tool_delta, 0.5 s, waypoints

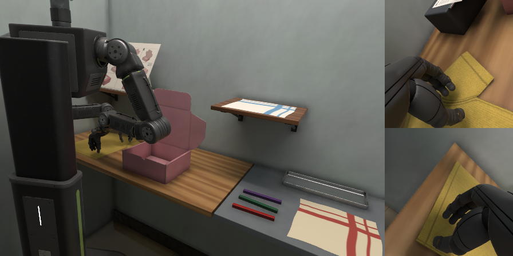R -446 485 1124, 0 100 0, -82 0 57, 28, tips 13 19 105, 18 60 105, 3 59 106, -10 60 102, -23 62 92. L -340 491 1297, 0 100 0, -90 0 -43, 28, tips 13 -19 104, 18 -60 105, 3 -59 105, -10 -60 102, -23 -62 92. Base. Camera 528, 2 29 96, 100 -7 0

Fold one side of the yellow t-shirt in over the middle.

R500500509500500499501t500500500i500501500m500501500r500500500l500500500 L517475505501501542501t500500500i500500500m500500500r500500500l500500500 B500500500
